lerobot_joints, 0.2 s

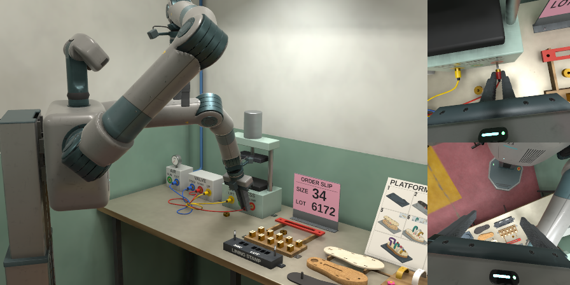R joints 137 24 -83 109 -40 98 -88, 358 -57 602, 0 0 -100, 0 100 0, 128. L joints 99 -15 139 87 -83 -27 132, 719 394 54, 31 20 -93, 53 -85 -1, 14. Torso joints 754. Base. Camera 82 -1548 832, 24 94 -23, 97 -25 0
{"right_j1.pos": 137.3, "right_j2.pos": 24.5, "right_j3.pos": -82.7, "right_j4.pos": 109.3, "right_j5.pos": -39.9, "right_j6.pos": 98.3, "right_j7.pos": -88.3, "right_grip.pos": 100, "left_j1.pos": 98.9, "left_j2.pos": -15.4, "left_j3.pos": 139.4, "left_j4.pos": 86.6, "left_j5.pos": -82.7, "left_j6.pos": -26.9, "left_j7.pos": 132.0, "left_grip.pos": 11, "t1.pos": 754.4, "forward.pos": 0.0, "left.pos": 0.0, "turn_left.pos": 0.0}

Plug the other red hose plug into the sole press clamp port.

{"right_j1.pos": 137.3, "right_j2.pos": 24.3, "right_j3.pos": -82.8, "right_j4.pos": 109.0, "right_j5.pos": -40.0, "right_j6.pos": 98.4, "right_j7.pos": -88.5, "right_grip.pos": 100, "left_j1.pos": 97.1, "left_j2.pos": -14.7, "left_j3.pos": 136.7, "left_j4.pos": 82.4, "left_j5.pos": -86.6, "left_j6.pos": -28.7, "left_j7.pos": 137.5, "left_grip.pos": 0, "t1.pos": 753.4, "forward.pos": 0.0, "left.pos": 0.0, "turn_left.pos": 0.0}
